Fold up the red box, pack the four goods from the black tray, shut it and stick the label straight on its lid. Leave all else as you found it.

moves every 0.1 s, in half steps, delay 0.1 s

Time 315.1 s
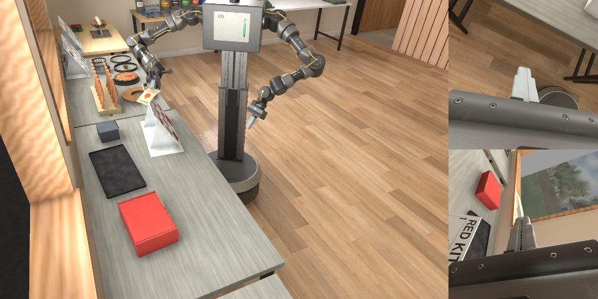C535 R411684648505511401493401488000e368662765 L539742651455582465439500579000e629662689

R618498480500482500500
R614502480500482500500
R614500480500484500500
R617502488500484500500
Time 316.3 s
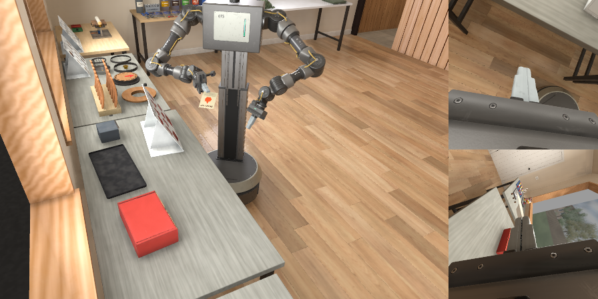C535 R484686645538511408497401487000e400688738 L539742651455582465439500579000e629662689

R528502506e514506493
hold
hold
hold
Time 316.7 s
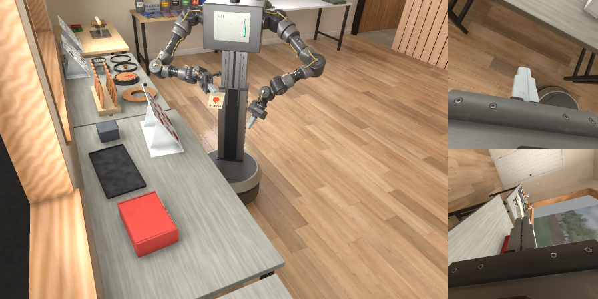C535 R493686647542511410498401487000e405690735 L539742651455582465439500579000e629662689

hold
hold
R502500499
hold
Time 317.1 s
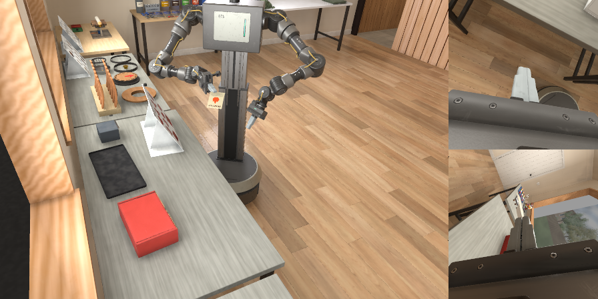C535 R493686647542511410498401487000e405690735 L539742651455582465439500579000e629662689

R499498498
hold
R500500500
hold
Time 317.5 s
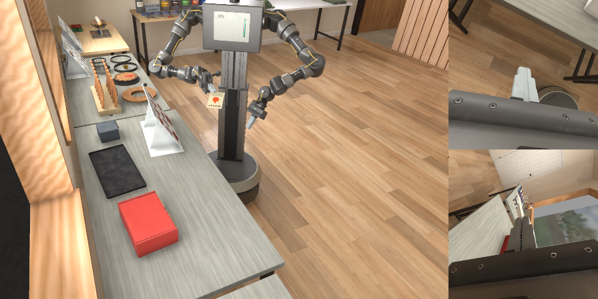C535 R493686646542511410498401487000e405690735 L539742651455582465439500579000e629662689

B501500502
B506500506
B514500513
B522500520
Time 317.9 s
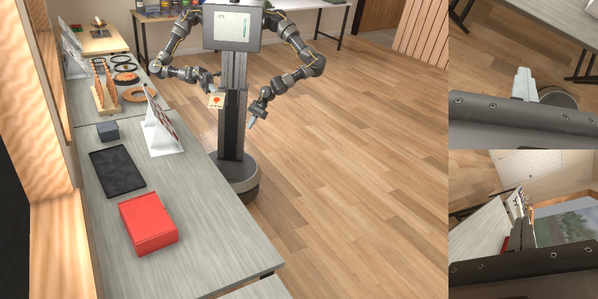C535 R495686645544511411498401487000e405690733 L541741650455582464438500578000e629662689

R502504492 B528501526
B535501533
L503502498 B541501538
R502500499 B547502543
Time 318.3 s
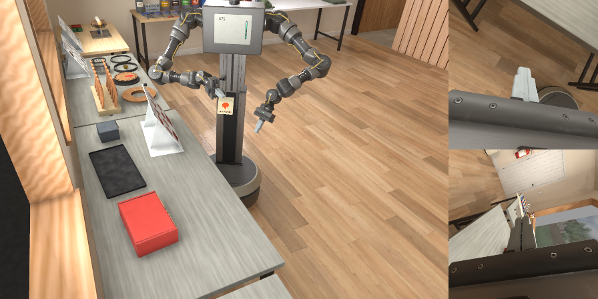C535 R506686630551511415499401487000e409690712 L551742639459582460431500572000e636662686

B552502550
B557503554
R505502496 B561503558
R506500498500498500500 B565504562
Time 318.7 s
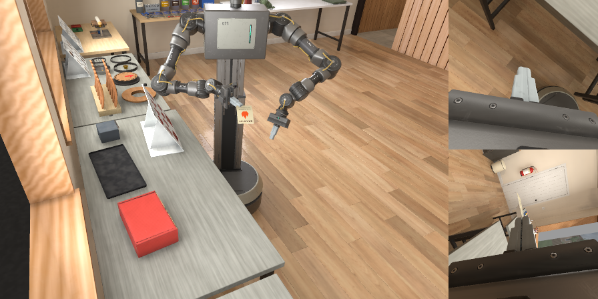C535 R525686609562511423501401487000e419690674 L569742625465582455422500562000e648662682

L502500501 B568504564
B570504565
B572504567
B571505568
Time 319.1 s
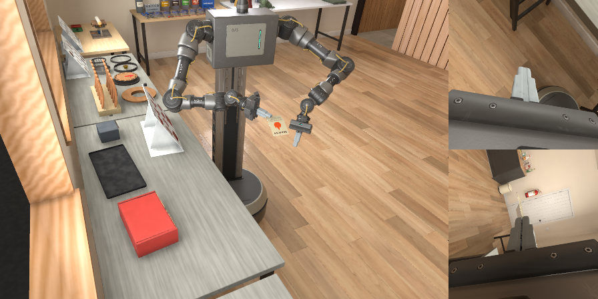C535 R563686581578511439504401487000e441690627 L602742606475582449410500544000e664662680

B571505569
B570505567
R502500502 B568504563
B567504562
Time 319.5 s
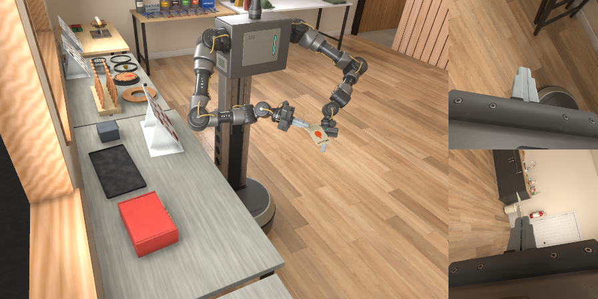C535 R599686566588511455506401488000e475690583 L632742597485582445404500526000e681662681

B563504559
B559504556
B554503550
B549503545
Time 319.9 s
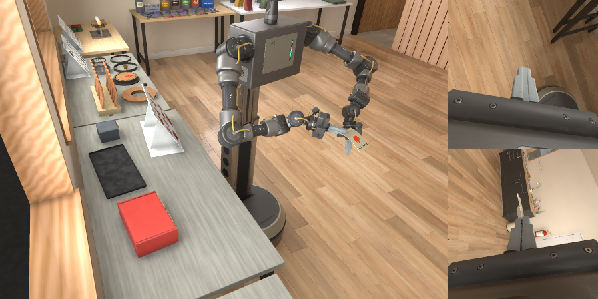C535 R641686555596511474509401490000e511690550 L667742593496582443400500506000e696662685

B544502541
R496498501 L498498499 B537502534
B531502528
B524501522
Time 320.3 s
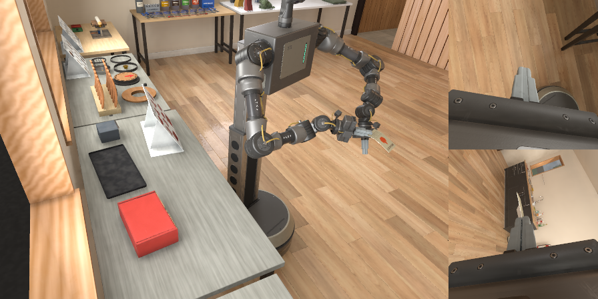C535 R666686554598511485510401491000e540690532 L688742594503582443400500494000e706662689

B517501513
R495498502500502500500 L496498500 B509501507
hold
B501501498
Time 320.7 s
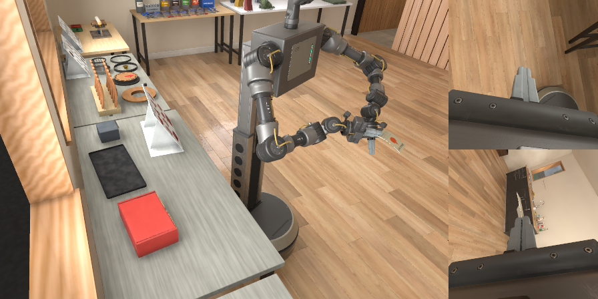C535 R674686553599511488510401491000e552690526 L695742594505582443400500490000e711662691

B503501493
B505501486
B507501479
R502502494 B510501472
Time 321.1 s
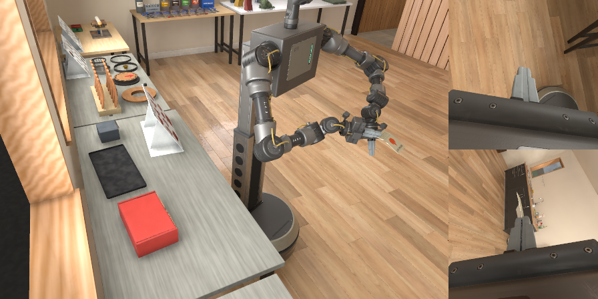C535 R672686550598511485510401491000e550690526 L694742590504582443400500493000e712662687

L499500497 B512501465
B514500458
R496500499 B515500453
L499500497 B517500448
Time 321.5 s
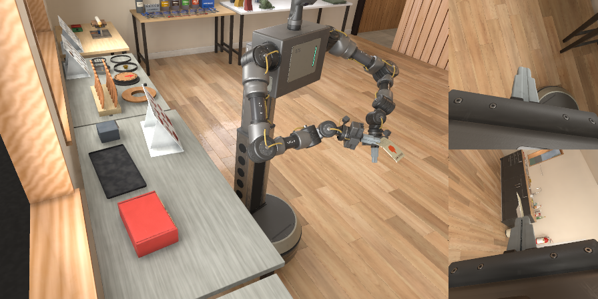C535 R665686535596511475509401490000e542690524 L691742574498582443400500503000e718662670

B519500442
B521499436
R498500498 B522499431
B524499426
